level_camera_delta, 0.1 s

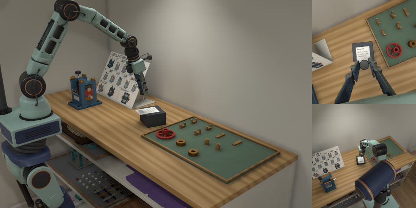R -71 632 1835, 24 96 14, 52 0 -86, 32. Base. Camera 830, 0 36 93, 100 1 0

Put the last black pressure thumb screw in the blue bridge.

R451490539501489501491 B500500500
